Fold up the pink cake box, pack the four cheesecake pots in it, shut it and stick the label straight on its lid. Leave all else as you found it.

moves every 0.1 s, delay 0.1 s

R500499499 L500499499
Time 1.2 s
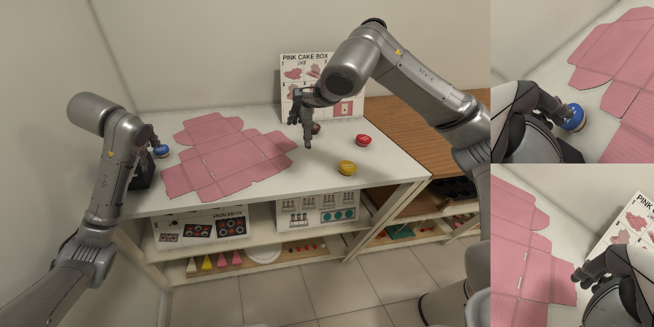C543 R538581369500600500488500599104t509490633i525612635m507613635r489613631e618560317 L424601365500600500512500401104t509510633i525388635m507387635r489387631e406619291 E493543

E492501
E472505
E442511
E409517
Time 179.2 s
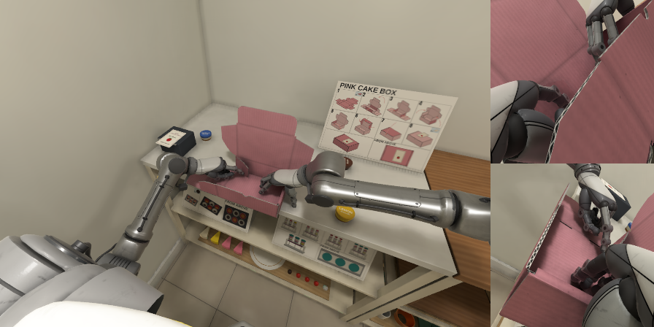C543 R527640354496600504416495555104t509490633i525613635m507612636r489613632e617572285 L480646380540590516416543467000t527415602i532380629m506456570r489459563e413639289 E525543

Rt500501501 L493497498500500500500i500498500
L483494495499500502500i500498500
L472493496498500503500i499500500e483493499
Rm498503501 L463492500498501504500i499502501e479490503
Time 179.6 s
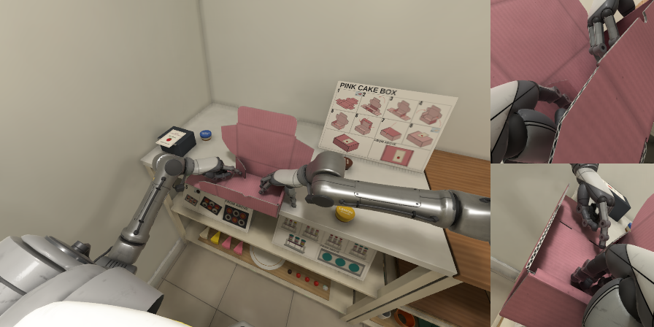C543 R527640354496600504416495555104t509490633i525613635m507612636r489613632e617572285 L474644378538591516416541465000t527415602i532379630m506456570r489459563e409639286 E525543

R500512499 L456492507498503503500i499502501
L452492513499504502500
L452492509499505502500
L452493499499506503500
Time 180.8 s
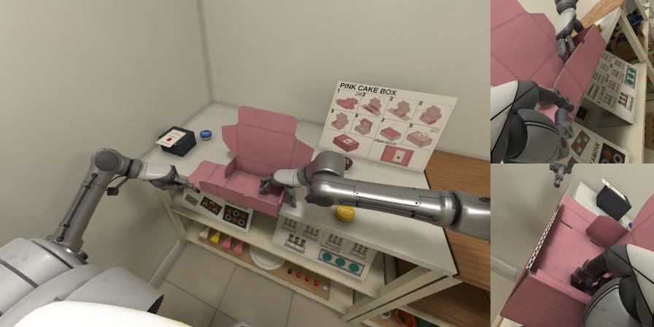C543 R527640354497600504416495555104t509490633i525613635m506613635r489613632e617572285 L439639358525597506405526480000t527415602i531381631m506456570r489459563e384626274 E525543

L520504515499506500500
L515503526499508500500
Rt500500499 L516501530500511502500e511493544
L520500529500513503500e515491547
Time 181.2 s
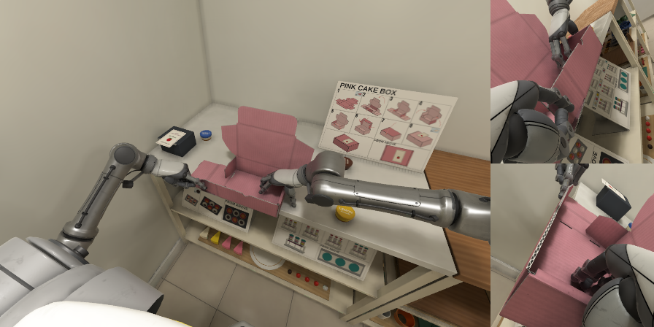C543 R527640354496600504416495555104t509490633i525613635m506612635r489613632e617572285 L445640365524597503404525488000t527415602i531382631m506456570r489459563e386626283 E525543

Rm498506501 L527499524500515504500
Rt500501501 L531498518501516505500
Rt500502501 L534497510501517505500
Rt500503501 L534497503501518505500i500498500
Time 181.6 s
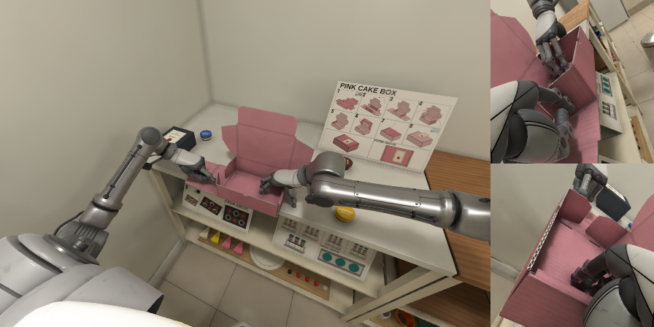C543 R527640354496600504416495555104t509491633i525613635m507612636r489613632e617573285 L458640374518598497403518514000t527415602i531383631m506456570r489459563e395621306 E525543

L532497495501517505500
Rm498507501 L528497488502516506500i500497499
L521497485502512505500
Rt500503500 L512498487501508503500i501497498e501497506
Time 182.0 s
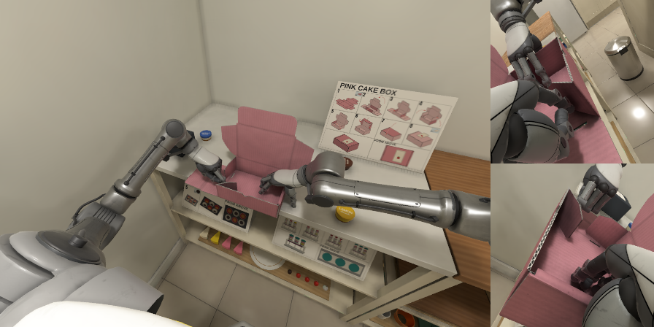C543 R527640354496600504416495555104t509491633i525613635m507612635r489613632e616572285 L470639370509600497407509536000t527415602i530382631m506456570r489459563e400618314 E525543

L503499495500503500500e495494503
L496499505499499498500e493492503
Rm498506500 L488501514498494495500e492494499
L479502520498490493500i501500500
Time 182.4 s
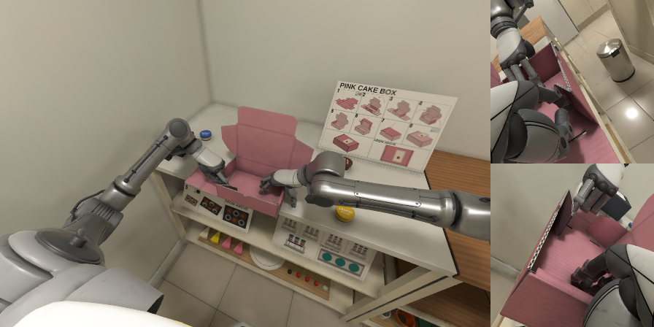C543 R527640354496600504416495555104t509492633i525613635m507613635r489613632e616572285 L469639371511599496407511536000t527415602i531380630m506456570r489459563e397615315 E525543

L476502518498489493500
L479503512498491494500i500501501
L487502506499495496500
Li500501501
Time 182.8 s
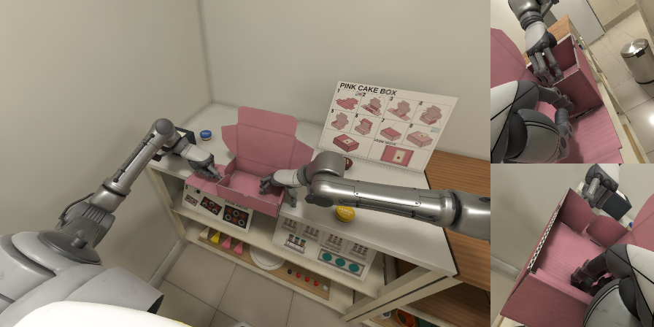C543 R527640354497600504416495555104t509492633i525613635m507613635r489613632e617572285 L462639376520598495405520524000t527415602i531380631m506456570r489459563e395615312 E525543

Rm497506501
hold
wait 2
L500501500
L499501501
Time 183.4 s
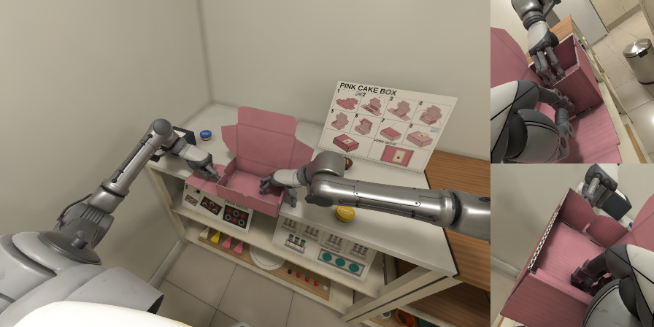C543 R527640354497600503416495555104t509492633i525613635m506613635r489613632e616572285 L461639376520598495405521523000t527415602i531381631m506456570r489459563e394616312 E525543

hold
Rm498506502 L500500501
hold
hold
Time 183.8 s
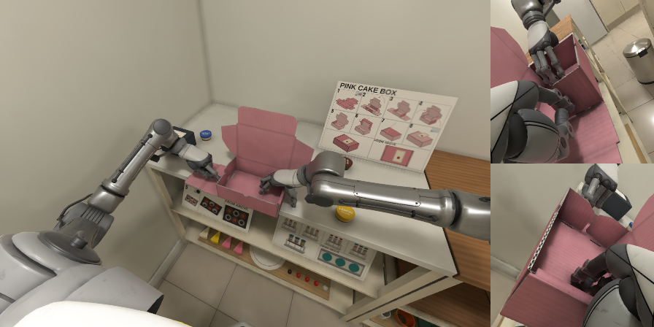C543 R527640354497600504416495555104t509492633i525613635m506613635r489613632e617572285 L461640377520598495405521523000t527415602i531381631m506456570r489459563e394616312 E525543

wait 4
Rm498507500
hold
hold
L495500500499497498500
L489500499499494495500
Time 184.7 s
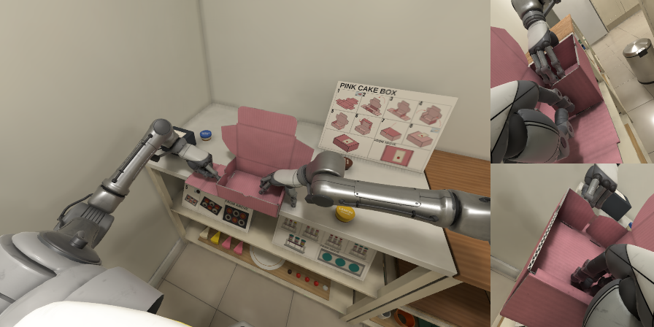C543 R527640354497600504416495555104t509492633i525613635m507613635r489613632e617572285 L461640377520598495405521523000t527415602i531381631m506456570r489459563e394616312 E525543

L482499498499490492500
L476499496499487489500
Rm498504501 L475500492499486487500
L477503487500486487500
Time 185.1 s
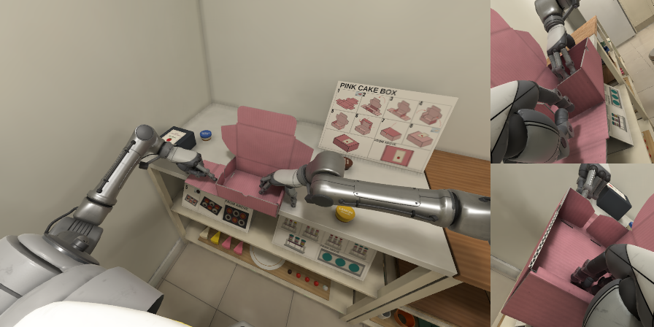C543 R527640354497600503416496555104t509492633i525613635m506615635r489613632e617572285 L452639375536593499407536505000t527415602i531381631m506456570r489459563e389620299 E525543

Rm498503501 L482506481501487486500
L485508477501487486500
L486510474501487485500
Rm498502501 L486511474502487485500
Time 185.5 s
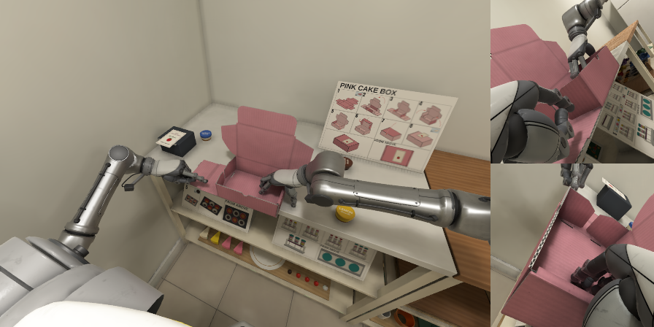C543 R527640354497600503416496555104t509492633i525613635m506615635r489613632e617572285 L445641366554584509417554488000t527415602i531381631m506456570r489459563e388628278 E525543

L489514476503488485500
L492519479503488485500
Rm499501502 L498528483503488485500
L503535489504489486500
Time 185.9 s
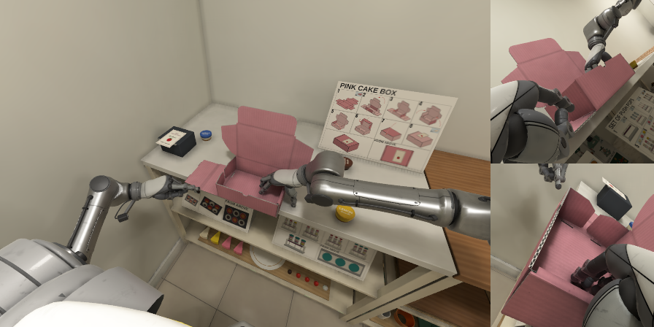C543 R527640354497600503416496555104t509492633i525613635m506615635r489613632e617572285 L442649358568570524434572477000t527415602i531381631m506456570r489459563e397637258 E525543

Rm499500502 L510534498505490488500
L514529507504492490500
L516514516
Rm499499502 L516499522500501499500
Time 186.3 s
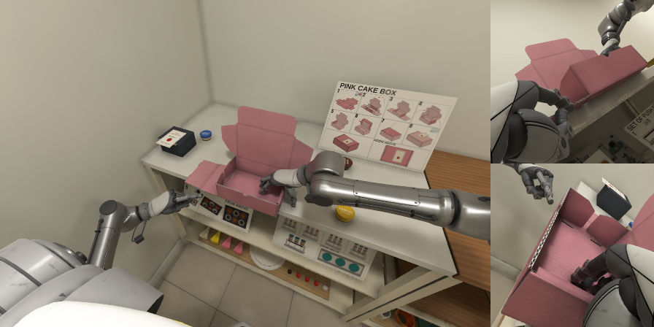C543 R527640354497600503416496555104t509492633i525613635m506615635r489613632e616572285 L447660359573558535448581475000t527415602i531381631m506456570r489459563e408643254 E525543

L511486521499506503500
Rm499498502 L507478517498511506500i500498499
L506475515497514508500i499498499
L507476514497515510500i499498499
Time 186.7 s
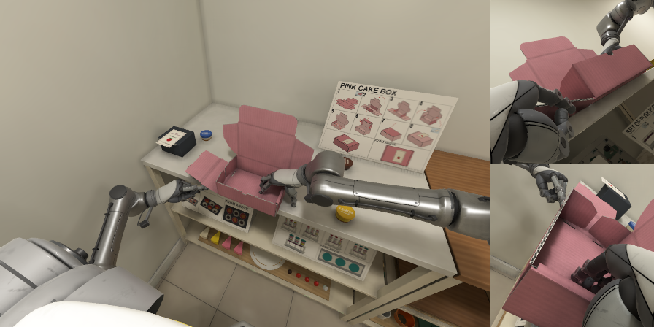C543 R527640354497600503417496555104t509492633i525613635m504616635r489613632e617572285 L451652368574564523439577481000t527415602i531385633m506456570r489459563e404640269 E525543

Rm502495503 L509477514497515512500i499496498
L511479514498515513500
Rm503493503 L513480514498515513500i500494497
L514482514499514513500i501492497
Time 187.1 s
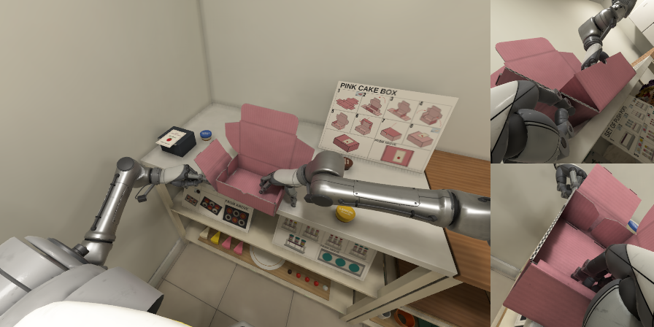C543 R527640354497600503417496556104t509492633i525613635m504617635r489613632e617572285 L455644373564576506424565494000t527415602i530386632m506456570r489459563e397632287 E525543

Rm504492503 L515483513500514514500i501492497
Rm504491503 L516484512500513514500i501492497
L514486511500511512500
Rm504490502 L511488509501509510500i501495498
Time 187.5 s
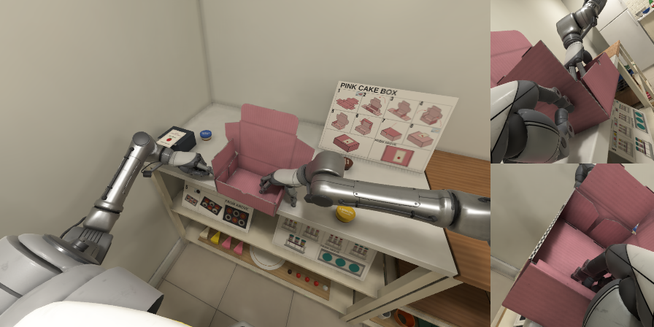C543 R527640354497600504417496556104t509492633i525613635m505616635r489613632e617572284 L460639378549587495413549510000t527415602i531382631m506456570r489459563e396623303 E525543

Rm504489502 L504490506501505509500
L498490503501501509500i500493498
Rm504488503 L489485503502499511500
L482480505503499515500
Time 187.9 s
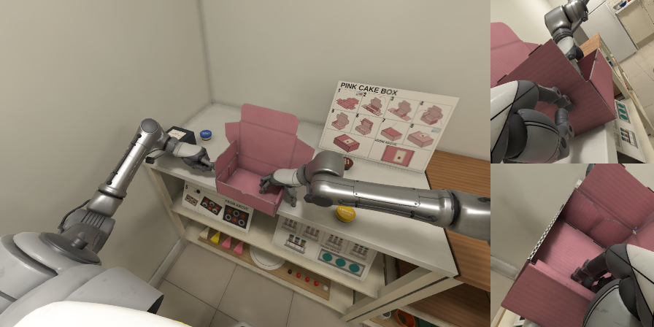C543 R527640354497600503417496556104t509492633i525613635m506616635r489613632e616572284 L458634380535593495408536514000t527415602i531379630m506456570r489459563e394617309 E525543

Rm504487503 L481478506503501517500
L484479507503503517500
Rm504486503 L488483506502504514500i501500500
Rm504485503 L493488504501503510500
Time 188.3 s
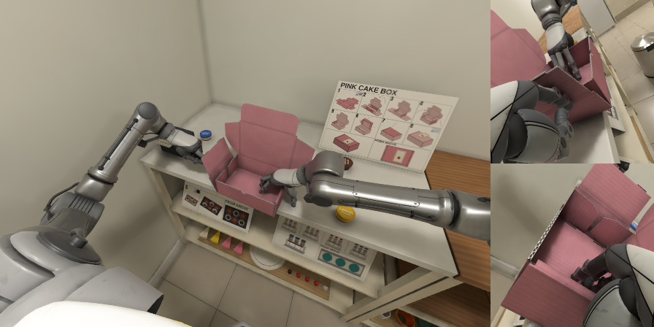C543 R527640354497600503417496556104t509492633i525613635m506616635r489613632e616572284 L450626383513599498403513519000t527415602i531378630m506456570r489459563e389606316 E525543

L497494502i501501501
Rm504484503 Li500501501
Rm504483503
Li500499499
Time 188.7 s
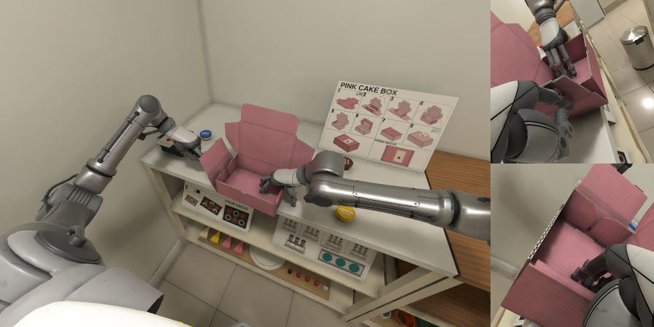C543 R527640354497600504417496556104t509492633i525613635m506616635r489613632e617573284 L449625384509600498402509520000t527415602i532379631m506456570r489459563e389604317 E525543

Rm504482503
Li500499499
Rm504481503 L501499499i500502500
L501498498i499503501
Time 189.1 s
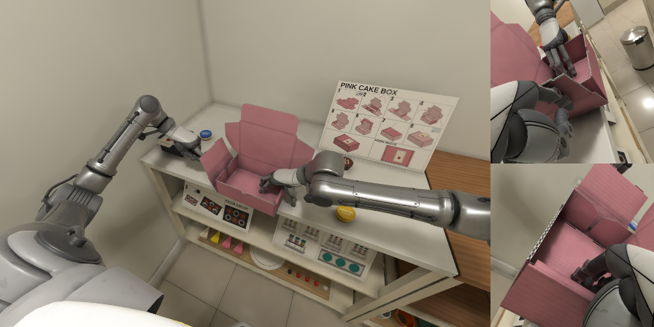C543 R527640354497600504417496556104t509492633i525613635m506615635r489613632e617573284 L449625384509600498402509520000t527415602i532379630m506456570r489459563e389604317 E525543

Rm504481503
Rm504481503 Li500502501
Rm503481503 Li500501500
Rm503481503
Li500499500
hold
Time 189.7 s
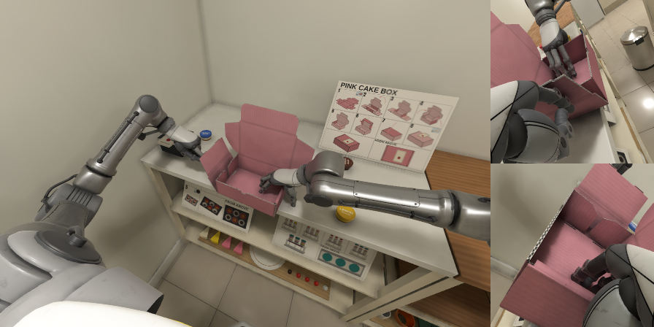C543 R527640354497600504417495556104t509492633i525613635m508613635r489613632e617573284 L449625383509600498402509520000t527415602i531382631m506456570r489459563e389604317 E525543

hold
Rm502482502
Rm501482502
hold
hold
Rm501483503
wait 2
Li500499499
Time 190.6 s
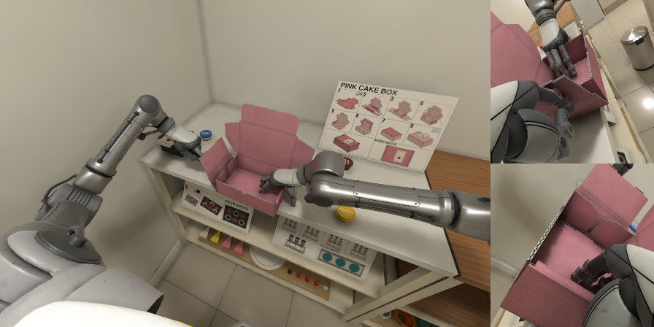C543 R527640354497600504417495555104t509492633i525613635m508612635r489613632e617572284 L449625383509600498402509520000t527415602i531382631m506456570r489459563e389604317 E525543

Rm500484502
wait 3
Rm501485503
hold
Li500500501
hold
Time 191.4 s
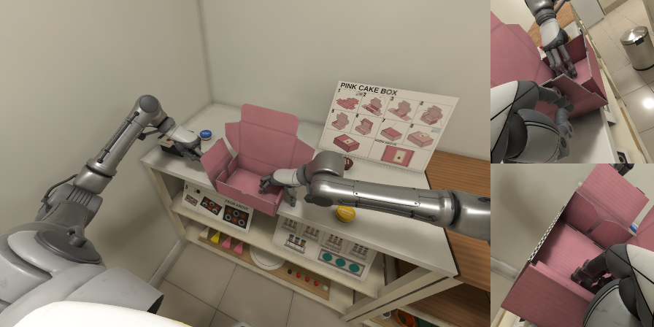C543 R527640354497600504417495555104t509492633i525613635m507612635r489613632e617572284 L449625383509600498402509520000t527415602i531381631m506456570r489459563e389604317 E525543

hold
Rm500486502
hold
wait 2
Rm501486503
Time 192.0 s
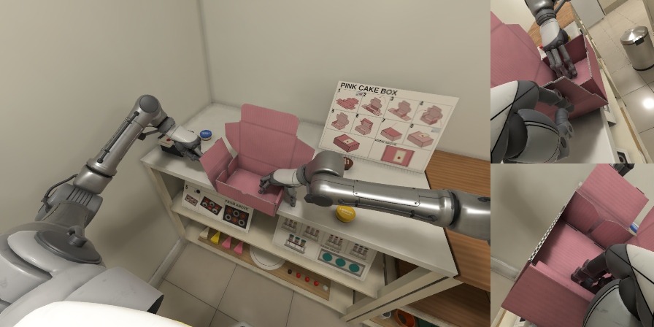C543 R527640354497600504417495555104t509492633i525613635m506612635r489613632e617572284 L449625383509600498402509520000t527415602i531381632m506456570r489459563e389604317 E525543

hold
Rm501487503 Li500500499
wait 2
Lt500501501i500499500
Lt498509510i499501501m500501503r500501502
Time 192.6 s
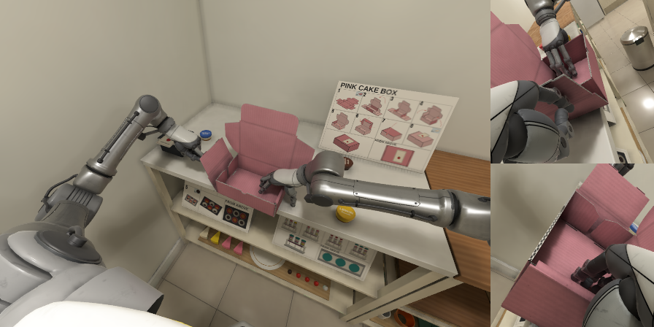C543 R527640354497600504417495555104t509493633i525613635m507612635r489613632e617572284 L449625383509600498402509520000t527415602i531381631m506456570r489459563e389604318 E525543

Lt492531527i497505503m500497530r500505517
Lt485570533i496505503m500472556r499484554
Rm501487503 Lt486574521i495504502m501438556r499448564
Lt491554504i497502501r500430542
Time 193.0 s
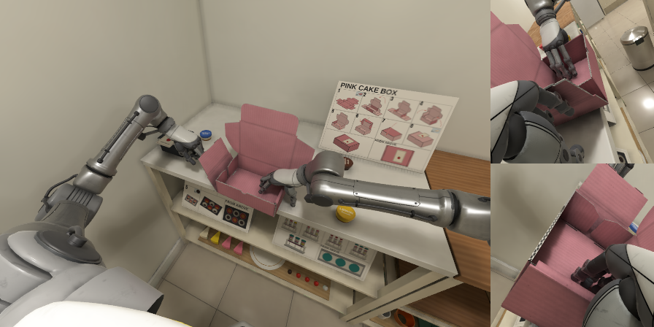C543 R527640354497600504417495555104t509493633i525613635m507612635r489613632e617572284 L449625383509600498402509520055t513479638i526387634m506428628r488443620e389604318 E525543

Lt496528496i498502501m501462507r501449512
Lt498516497i500501501m500482500
Rm500488502 Lm500487499r500489499
Lm500491499
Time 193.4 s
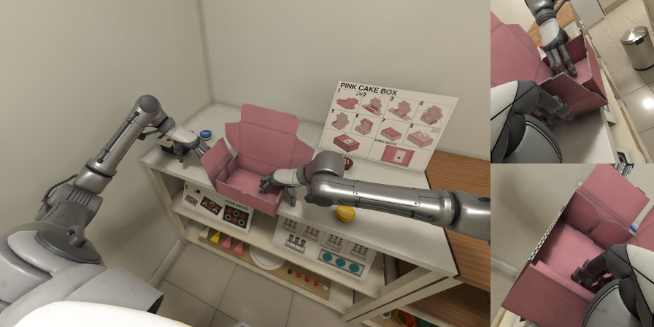C543 R527640354497600504417495555104t509493633i525613635m507612635r489613632e617572284 L449625383509600498402509520104t509509633i525388635m506387635r489391632e389604318 E525543

L502498500500501501500t500500501i500501500m500496499r500498499
L506494501501504502500m500500499
Rm501488503 L511489502501507502500t500497501i500500499m500505500r500502500
L517482502501510503500t500496501m500504501e507481521
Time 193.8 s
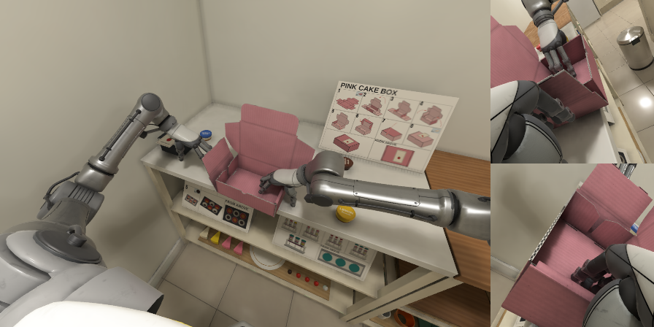C543 R527640354497600504417495555104t509493633i525613635m506612635r489613632e617572284 L452623384507600498403507525103t509508633i525394637m506386635r489389631e391602321 E525543

Rm501489503 L521478502502512504500t500488502i500501500m500506501r500503500e506472525
L524477501502512504500t500477503i500507501m500508501r500504500e507468526
L525480498501510503500t500479502i500507501m500507500r500504500e511478522
L526485493500506502500t500475499i500509500m500508500r500503500e513490516
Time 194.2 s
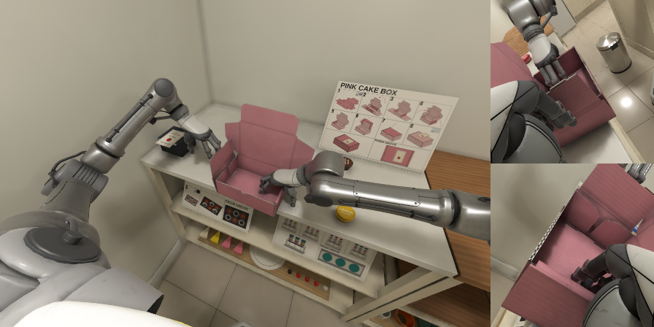C543 R527640354497600504417495555104t509493633i525613635m507613635r489613632e617572284 L461614385501600500409500541071t512488637i524405639m506395636r489393631e393591330 E525543

L527490489500503501500t498488499i500502500m500504500r500503500
L528496486t498488497i500503498m500505500r500503500
L528501485t498514498i501494497m500509500r500512500
L528506486m500509499
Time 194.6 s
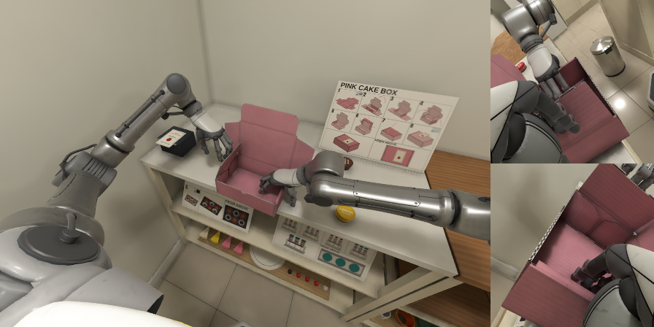C543 R527640354497600504417495555104t509493633i525613635m506612635r489613632e617572284 L472612379499600500410499543051t514476635i524411638m506407636r489400631e398592333 E525543

L526511487t499510499i501481497m500500499r500499500
L523518488i500488498m500498500r500498500
L519524489t501496500i500492499m500503501r500502500
L515527492t501496500i500503499m500505500r500508500
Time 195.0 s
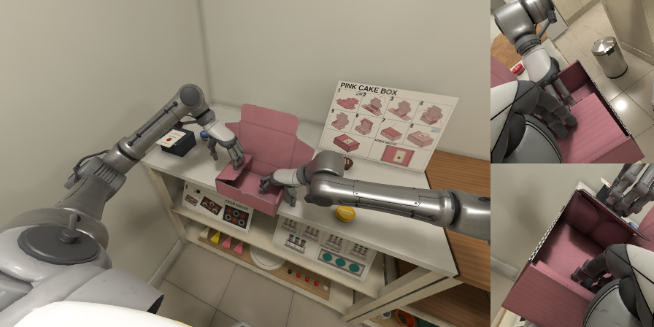C543 R527640354497600504417495555104t509493633i525613635m507613635r489613632e616572284 L481619375499600500410500543065t513485634i525399636m506410635r489404631e402597333 E525543

L511529494t501496500m500505500r500505500
Rm501489503 L505529497t501497500i500504500m500505500r500505500
L501526500t500497500i500506500r500505500
L498518502501500501500m500504500r500505500
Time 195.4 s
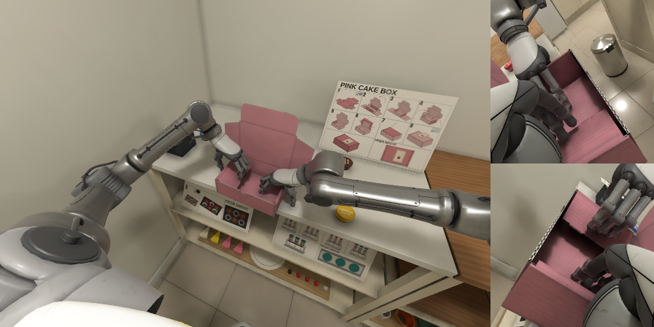C543 R527640354497600504417495555104t509493633i525613635m507613635r489613632e616572285 L484629373500600500410500543055t513481634i525404635m506417635r489410631e403602330 E525543

L497509502501500502500t500497500i500505500m500499501r500505500
L498502502501500502500t500497500i500505500r500505500
L498499503502500502500t500497500i500505500m500498500r500505500
L498498503502500503500t501497500i500505500r500505500
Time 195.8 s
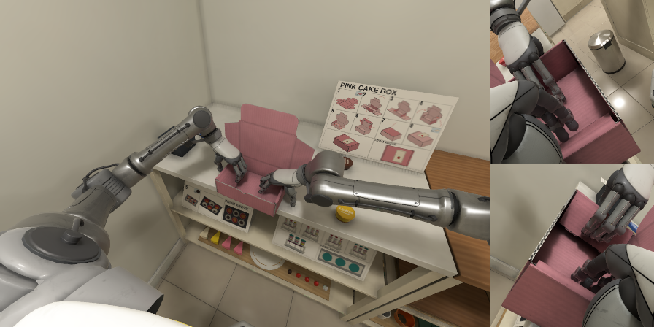C543 R527640354497600504417495555104t509493633i525613635m507613635r489613632e616572285 L483633374498600501410497543048t514478634i525412635m506415636r489418631e403603330 E525543

L498498503t501497500i500505500r500505500
L498498502t501497500i500505500m500501500r499501500
L498499502t501497500i500503500
L497499502t500499500i500501500m500501500r500502499
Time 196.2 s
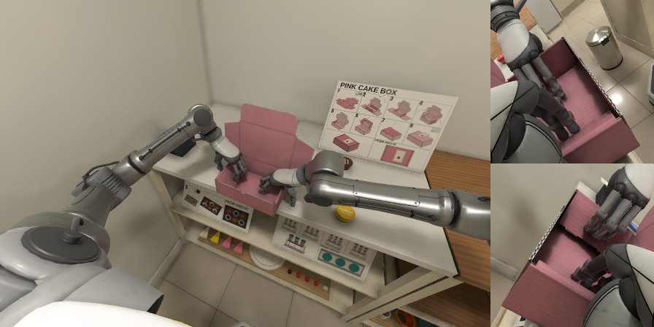C543 R527640354497600504417495555104t509493633i525613635m507613635r489613632e616572285 L482632375496600502410495543043t514474634i525416636m506414636r488418632e403602330 E525543

Lt500495499i500504500m500503500r500502499
Rm500489502 Lt500495499
L499500500500500501500t500495499i500505499m500504499r500501500
L500499500501500502500t500497499i500505499
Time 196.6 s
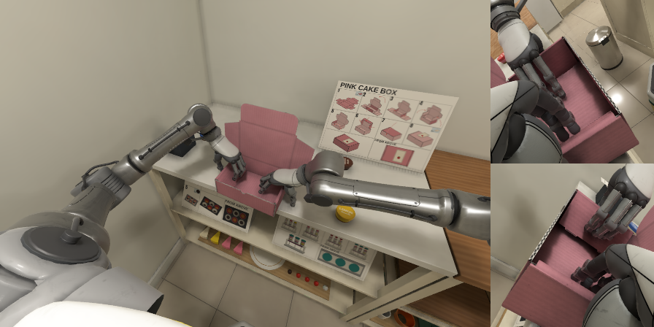C543 R527640354497600504417495555104t509493633i525613635m507613635r489613632e616572285 L482632376496600502410495543038t515470633i525417636m506415636r489419631e403602330 E525543

L500499499502500503500t500498499i500505499m500503499
L501499499502500504500t499499500m500503500r500501500
Lt499499500
Lt499499500r500501500
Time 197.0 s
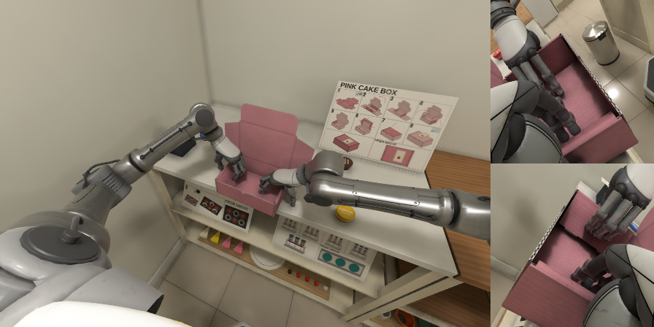C543 R527640354497600504417496555104t509493633i525613635m506613635r489613632e616572285 L482632376491600504410490543033t516468633i525419635m506418635r489419631e403601331 E525543

Rm501489503 L499500500t499499500i499504500
Lt499499500r500501500
L499500500499500499500t499499500m500503500
L498500500498500496500t499498500
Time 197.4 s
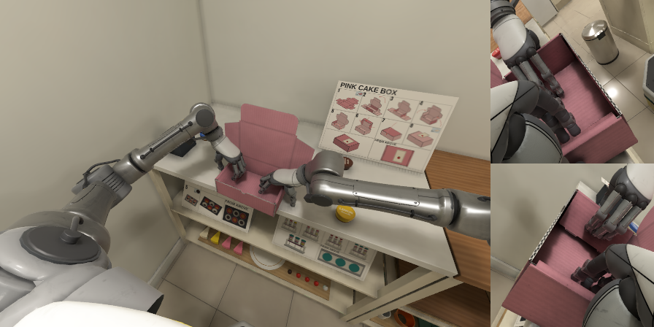C543 R527640354497600504417495555104t509493633i525613635m506613635r489613632e616572285 L482632376492600504410491543032t516467633i525420635m506418635r489420631e403601331 E525543

L497500501497500493500t500498500i500504500r500501500
L497500501495500490500m500503499
L497500501494500488500i500505499
L497499501494500487500t500498499m500503499r500501500
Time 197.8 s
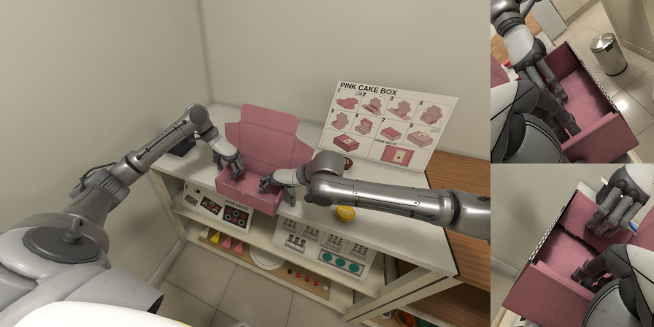C543 R527640354497600504417495555104t509493633i525613635m507613635r489613632e616572285 L481632376506600498410506544029t516466633i525421635m506420635r489421631e402603329 E525543

L497500501494500488500t500498500
L498500501495500490500t499499500r500501500
L499500500497500494500t499499500
L500500500500500501500t499499500i500504500m500502500
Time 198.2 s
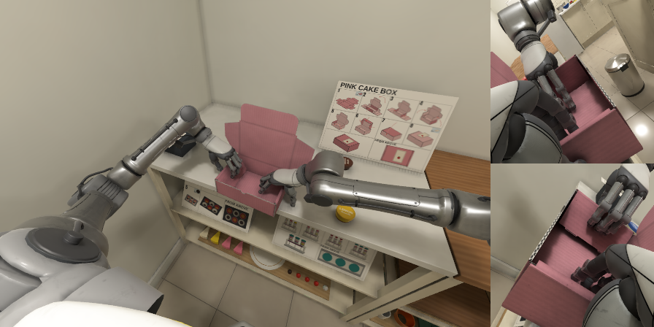C543 R527640354497600504417495555104t509493633i525613635m507613635r489613632e616572285 L481632376520598491412522543028t516465633i525422635m506421635r489422631e401606326 E525543

L501501500503500507500t500497499r500501500
L502502499505500512500t500496499i500505500m500503500
L502502499506500513500t500496499i499505499r500501500
L502502499505500510500t500495499i499505499m500503500r500502500
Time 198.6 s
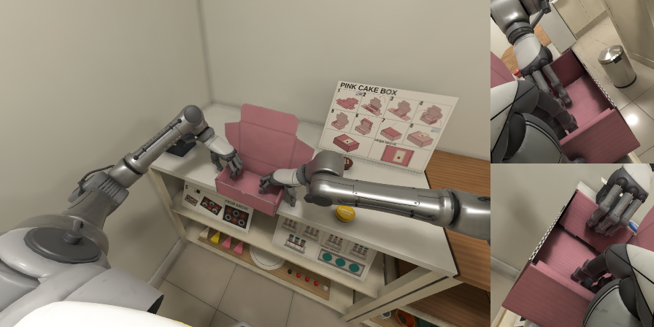C543 R527640354497600504417495555104t509493633i525613635m507613635r489613632e616572285 L481632376506600497410507544023t516463633i525424635m506423635r489423631e402603329 E525543

L501502499504499506500t500494498i500505499
L500501499502500503500t500493498i500505499m500503499r500502500
Lt500492498i500505499r500502500
Lt500492498i499505499m500503499
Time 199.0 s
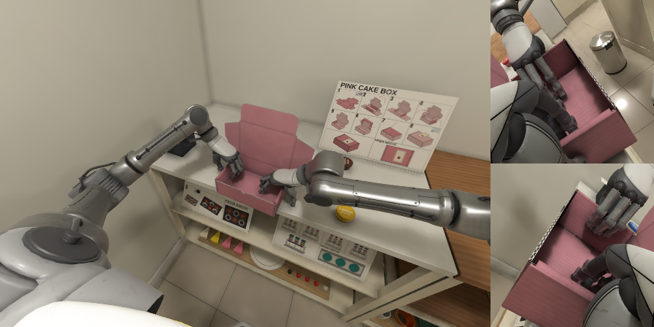C543 R527640354497600504417495555104t509493633i525613635m507613635r489613632e616572285 L481632376500600500410500544019t517461632i525427635m506425634r489425631e402602329 E525543

Lt500491497i499506499r500502500
Lt500490497i499507499m500503500r500502499
Lt500489496r500503499
L502500499500500501500t500487495i500508498m500504499
L502500499501500503500t500485495i500509498m500504499r500501500
L503499498502500504500t500484495m500504499r500501500
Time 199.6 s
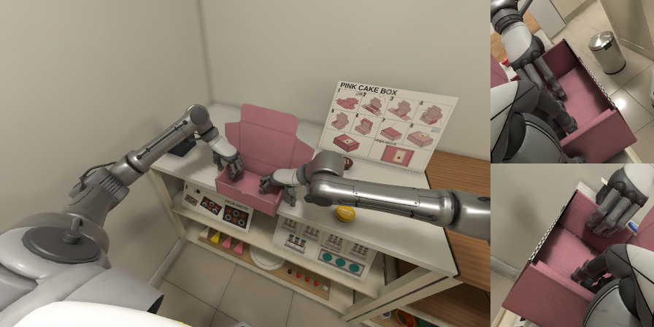C543 R527640354497600504417495555104t509493633i525613635m507613635r489613632e616572284 L481632376498600501410498544017t517461632i525428635m507427635r489427631e402602330 E525543

L503498498502500504500t500483494i499509498m500504499
L503498498502500504500t500480493i499510498m500505499r500502500
L503498498502500504500t501478491i499511497r500502500
L503498498502500503500t501477491m500506499r500502500
